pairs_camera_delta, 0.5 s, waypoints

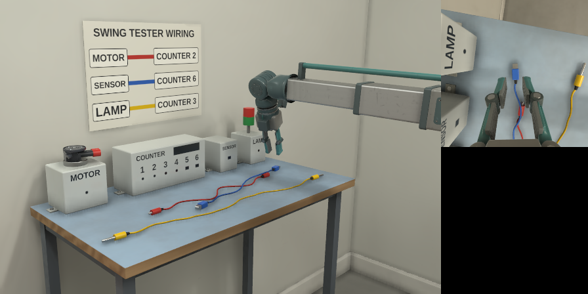R 173 5 1498, 19 85 49, 83 13 -54, 26. Base. Camera 426, 0 -97 -23

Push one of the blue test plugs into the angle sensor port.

position x=+4 y=+54 z=+17 rotation rx=-0.1 ry=-0.5 rz=+0.2 | base forward=+0 left=+0 turn_left=+0.0
